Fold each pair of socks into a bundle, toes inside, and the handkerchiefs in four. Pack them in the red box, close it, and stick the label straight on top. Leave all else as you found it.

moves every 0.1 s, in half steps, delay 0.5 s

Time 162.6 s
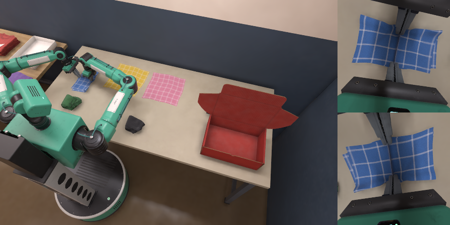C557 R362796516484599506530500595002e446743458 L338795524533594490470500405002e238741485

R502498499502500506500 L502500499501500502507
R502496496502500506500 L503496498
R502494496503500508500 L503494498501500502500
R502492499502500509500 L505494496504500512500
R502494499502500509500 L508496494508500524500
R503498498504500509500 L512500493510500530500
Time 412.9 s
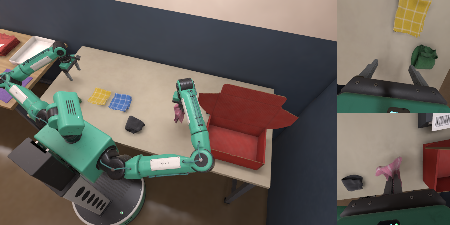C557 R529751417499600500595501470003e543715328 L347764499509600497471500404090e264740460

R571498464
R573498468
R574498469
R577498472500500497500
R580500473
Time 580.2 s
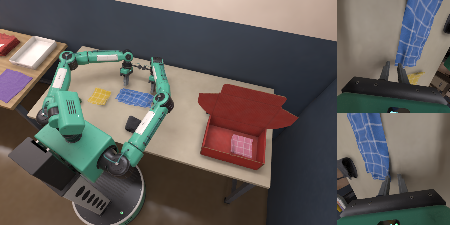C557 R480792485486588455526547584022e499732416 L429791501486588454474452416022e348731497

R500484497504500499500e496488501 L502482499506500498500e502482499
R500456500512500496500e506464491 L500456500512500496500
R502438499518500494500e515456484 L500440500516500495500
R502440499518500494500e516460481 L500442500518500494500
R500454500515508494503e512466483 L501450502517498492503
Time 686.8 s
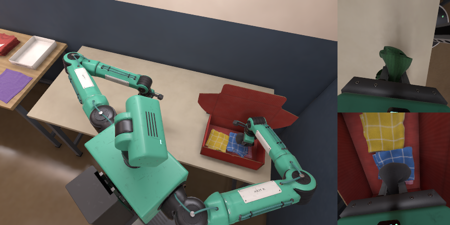C557 R619781380500600500529500596020e621688295 L475759428500600500448500415023e385689447

hold
hold
hold
R499496498500500500539
R499492498500500500540
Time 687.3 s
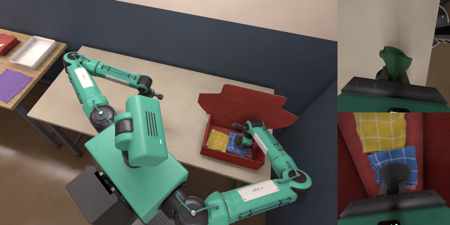C557 R619788381500600500529500596020e621693296 L475759428500600500448500415023e385689447

R499492498500500500540
R500494497500500500540
R500494497501500502540
R500494497501500502522
hold
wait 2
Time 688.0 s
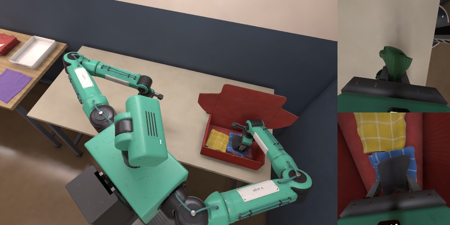C557 R619787381500600500529500596076e621692296 L475759428500600500448500415023e385689447

R500476497
R500454497
R499442496e501466494
R500444493
R504444495
R506448491
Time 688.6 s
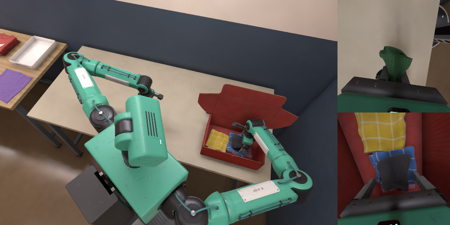C557 R619786381499600500529500596108e621692296 L475759428500600500448500415023e385689447

R509444488
R514444485
R517444482e501472484
R517450480
R510468487
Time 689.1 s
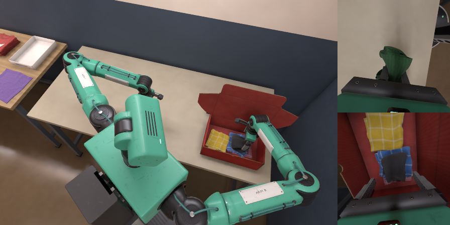C557 R619773380500600500529500596108e621684293 L475759428500600500448500415023e385688447

R504488495
hold
hold
R517492492500500500492 L532492483500496500500
R533482488500500500485 L564484469500494500500
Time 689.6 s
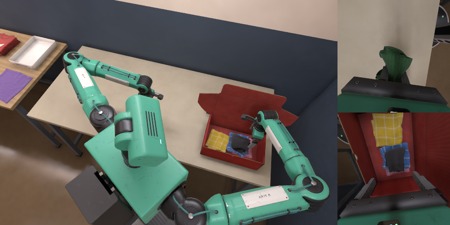C557 R623758377499600500529500596108e622677287 L475759428500600500448500415023e385689447

R542480486 L581482464501494502500
R542480486500500500492 L581484464501492502500
R538476487 L578484464500492500500
R534474489502500499493 L576486465499492498500
R533472490 L576488465500492500500e611490521
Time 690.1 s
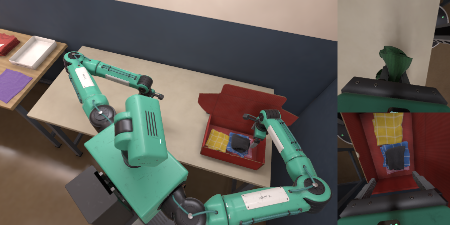C557 R625756376500600500529500596100e622677286 L477758427500600500449500414023e388688449

R533472490499500498492e497488502 L579490466500492500500e610488517
R531474492e498486504 L580492467502492499500e606492505
R528472494500500500494e498490504 L579494468500494500500e602496503
R527472492 L579496468500494500500e602502496
R525470494502500499494 L582498469500494497500e600500490
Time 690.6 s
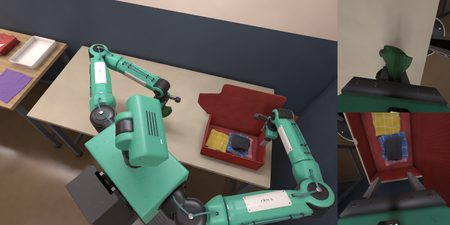C557 R635751373499600500529500596078e623676282 L499754418500600500455500411023e418687460

R524470495 L583500468500494497500
R522470496500500500494 L583498468499494498500
R523470498 L582500469500494500497
R523466500500500500494 L583498470
R520464500 L583498470500496497500e583500468
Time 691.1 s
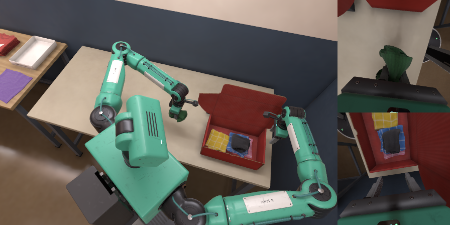C557 R644743371500600500529500596064e622673282 L522753410499600500461500408023e447685462

R520464500500500500494e495496516 L580498470500494497500
R518460501e494488519 L577496472500494500500
R518456504e494484519 L574496475500494500500
R518456504e494488525 L572508476
R519448508499500498497 L575514476
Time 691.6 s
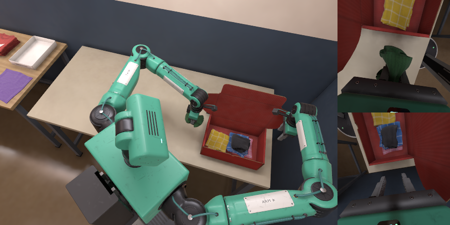C557 R651735371499600500529500596046e622670282 L545753401499600500466500406022e472686456

R520444513 L575524476500500497500
R520442517 L570528477
R518448521 L554524482
R512458526 L534518489
R510470537 L515508496
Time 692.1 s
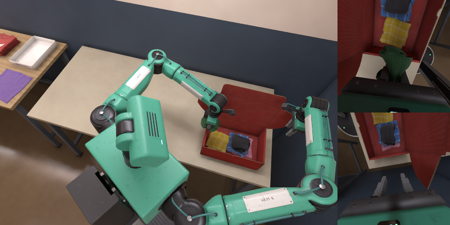C557 R657725371499600500529500596040e621667285 L567753394499600500471500404022e492686447

R511478552502498499497
R513486560502500499497
R517492562
R510498547 L497500500
hold
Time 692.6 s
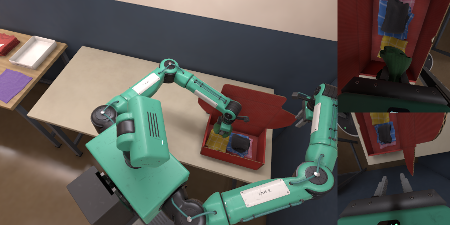C557 R663712376499600500530500596037e618663295 L583760389499600500471500404022e505691437

hold
R497496492
hold
hold
hold
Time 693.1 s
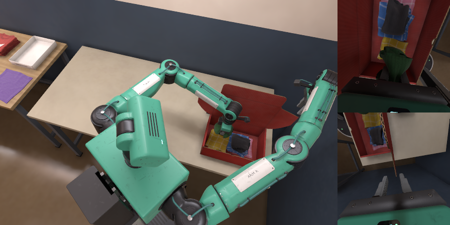C557 R668708391499600500529500596034e608666319 L584761389500600500471500404022e506691436

hold
R490496497 L496498501
R489496498 L495498504
hold
hold
